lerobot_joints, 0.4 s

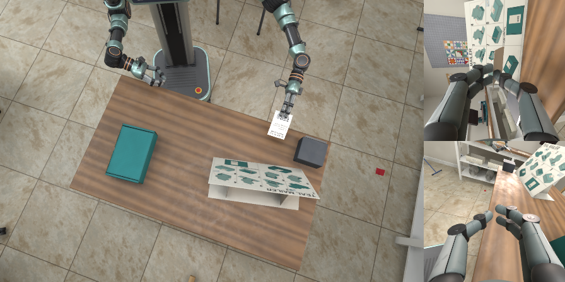R joints -18 -2 127 61 -78 9, 390 -28 134, 35 86 -36, 93 -27 27, 4, tips 0 -11 145, 12 10 146, -12 10 146. L joints 2 56 77 134 -35 -83, 618 496 181, 89 -40 -21, -19 8 -98, 0, tips 0 5 145, 12 -8 146, -12 -7 146. Torso joints 710. Base. Camera 1002 161 1327, -24 1 -97, 8 100 -1
{"right_j1.pos": -18.4, "right_j2.pos": -1.6, "right_j3.pos": 127.2, "right_j4.pos": 61.2, "right_j5.pos": -78.3, "right_j6.pos": 8.9, "right_grip.pos": 3, "right_thumb_x.pos": 0.0, "right_thumb_y.pos": -11.3, "right_thumb_z.pos": 145.4, "right_index_x.pos": 11.5, "right_index_y.pos": 9.7, "right_index_z.pos": 146.5, "right_middle_x.pos": -11.5, "right_middle_y.pos": 9.9, "right_middle_z.pos": 146.5, "left_j1.pos": 1.7, "left_j2.pos": 55.8, "left_j3.pos": 76.7, "left_j4.pos": 133.8, "left_j5.pos": -35.2, "left_j6.pos": -83.2, "left_grip.pos": 0, "left_thumb_x.pos": 0.0, "left_thumb_y.pos": 5.4, "left_thumb_z.pos": 144.5, "left_index_x.pos": 11.5, "left_index_y.pos": -8.1, "left_index_z.pos": 146.0, "left_middle_x.pos": -11.5, "left_middle_y.pos": -7.2, "left_middle_z.pos": 145.8, "t1.pos": 710.1, "forward.pos": 0.0, "left.pos": 0.0, "turn_left.pos": 0.0}

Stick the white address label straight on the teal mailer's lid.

{"right_j1.pos": -18.2, "right_j2.pos": -2.3, "right_j3.pos": 127.1, "right_j4.pos": 60.4, "right_j5.pos": -78.8, "right_j6.pos": 8.8, "right_grip.pos": 3, "right_thumb_x.pos": 0.0, "right_thumb_y.pos": -10.7, "right_thumb_z.pos": 145.5, "right_index_x.pos": 11.5, "right_index_y.pos": 9.4, "right_index_z.pos": 146.1, "right_middle_x.pos": -11.5, "right_middle_y.pos": 9.6, "right_middle_z.pos": 146.3, "left_j1.pos": 2.3, "left_j2.pos": 55.4, "left_j3.pos": 75.8, "left_j4.pos": 133.5, "left_j5.pos": -35.9, "left_j6.pos": -83.3, "left_grip.pos": 0, "left_thumb_x.pos": 0.0, "left_thumb_y.pos": -2.0, "left_thumb_z.pos": 140.8, "left_index_x.pos": 11.5, "left_index_y.pos": -1.8, "left_index_z.pos": 143.0, "left_middle_x.pos": -11.5, "left_middle_y.pos": 0.0, "left_middle_z.pos": 142.5, "t1.pos": 710.1, "forward.pos": -40.4, "left.pos": -86.4, "turn_left.pos": -0.1}
